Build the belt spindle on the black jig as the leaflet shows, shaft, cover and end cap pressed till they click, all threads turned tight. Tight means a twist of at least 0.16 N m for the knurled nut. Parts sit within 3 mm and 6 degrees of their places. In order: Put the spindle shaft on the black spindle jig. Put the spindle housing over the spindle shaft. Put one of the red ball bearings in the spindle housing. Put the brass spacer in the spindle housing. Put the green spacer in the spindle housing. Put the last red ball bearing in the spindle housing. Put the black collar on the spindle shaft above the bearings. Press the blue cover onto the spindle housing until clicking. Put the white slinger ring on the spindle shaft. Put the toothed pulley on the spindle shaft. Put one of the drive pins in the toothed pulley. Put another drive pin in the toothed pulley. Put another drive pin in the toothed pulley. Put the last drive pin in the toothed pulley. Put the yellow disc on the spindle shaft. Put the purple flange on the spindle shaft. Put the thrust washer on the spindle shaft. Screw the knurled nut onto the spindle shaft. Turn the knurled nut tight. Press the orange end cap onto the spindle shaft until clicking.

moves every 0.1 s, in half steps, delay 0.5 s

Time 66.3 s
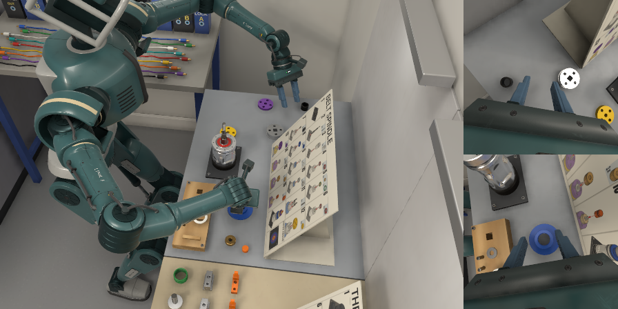C549 R513765437507586550599500487056e451693369 L560757532527586457416499446042e483699598

L502512501
hold
hold
hold
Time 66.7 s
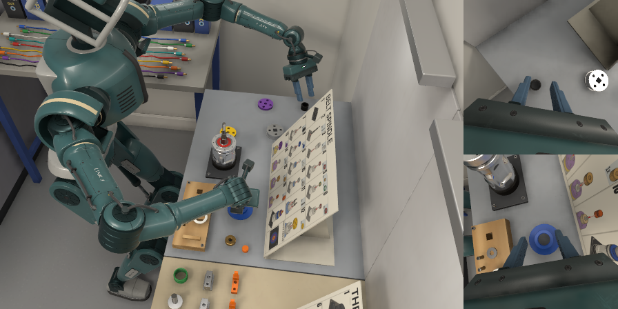C549 R513765437507586550599500487056e451693369 L573761542527586458416500446039e488703592

hold
L500520500
L500538500
L500544500
L502532501
L500518500
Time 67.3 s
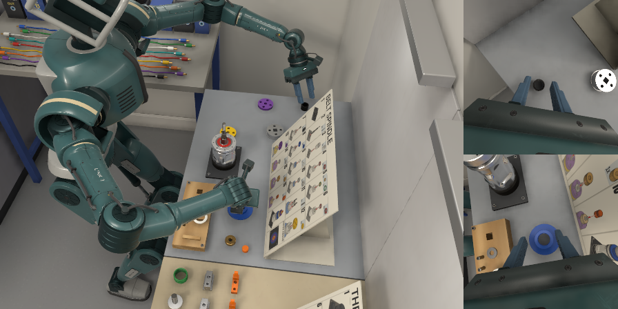C549 R513765437507586550599500487056e451693369 L573764543527586458416500446039e488704591

L500506500
hold
L500500500500500500476
hold
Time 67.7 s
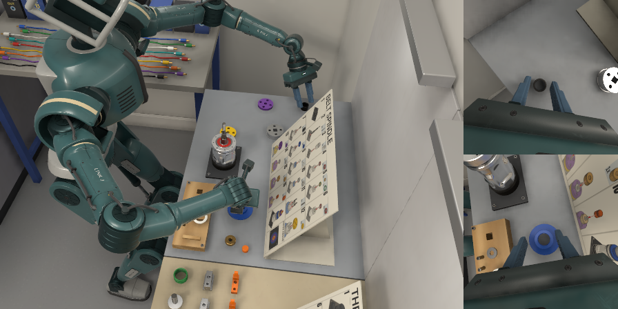C549 R513765437507586550599500487056e451693369 L573770543527586458416500446039e488707590

hold
hold
hold
hold
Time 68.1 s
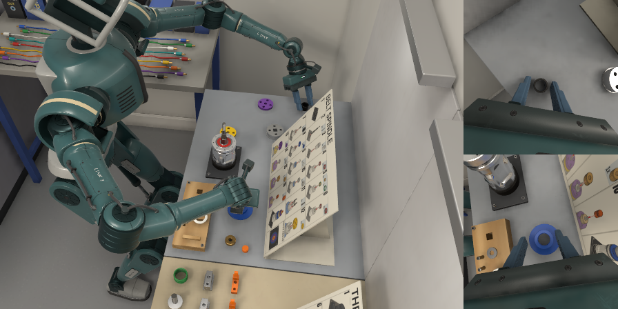C549 R513765437507586550599500487056e451693369 L573773543527586458416500446039e489708589

L497484497
L491466492
L471458475
L452460458
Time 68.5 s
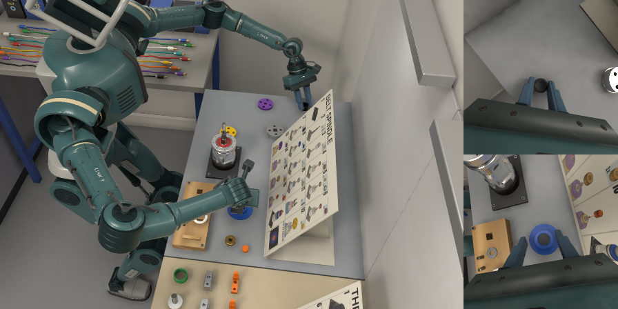C549 R513765437507586550599500487056e451693369 L573773543527586458416500446026e489708589

L438460446
L433456439
L432454438e490466518
L432454438
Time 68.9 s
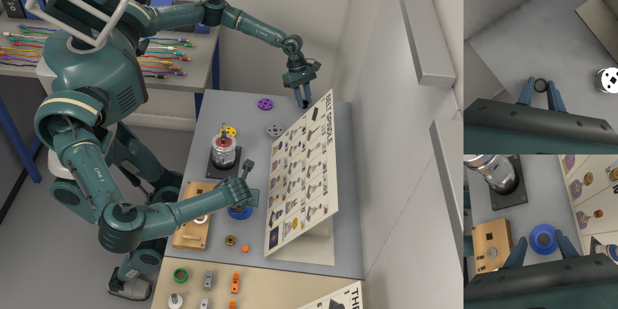C549 R513765437507586550599500487056e451693369 L572768542528586458416501446026e488707591

L432456438
L432456441
L432454438
L432454438
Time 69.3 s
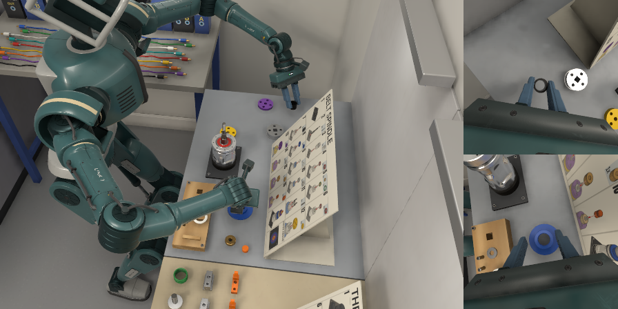C549 R513765437507586550599500488056e451693369 L558759530528586458416501446026e484701597

L432454438
L432454438
L432456438
L430454437e519468472
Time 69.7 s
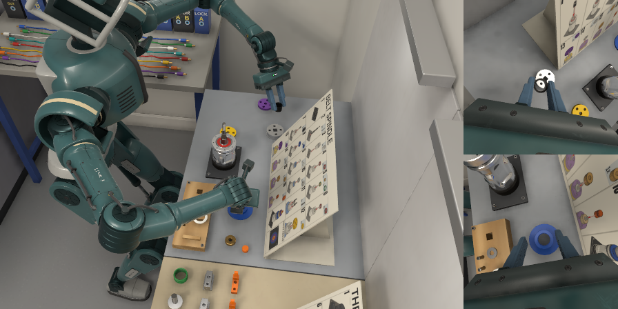C549 R513765437507586550599500488056e451693369 L543749517527587458416500446026e483695599

L432454438e522462463
L432456438
L433456439
L433456439
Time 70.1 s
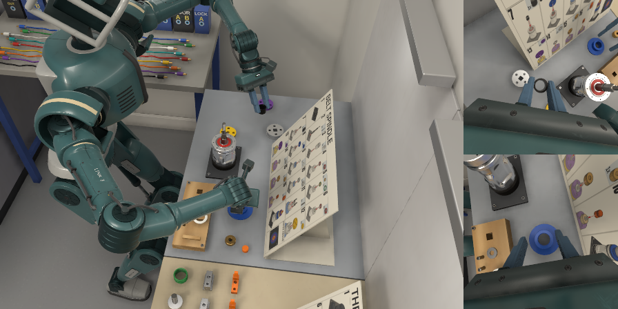C549 R513765437507586550599500488056e451693369 L529740503527587458416500446026e485690597

L441462446
L449472455498500499500
L467494471
L486516488
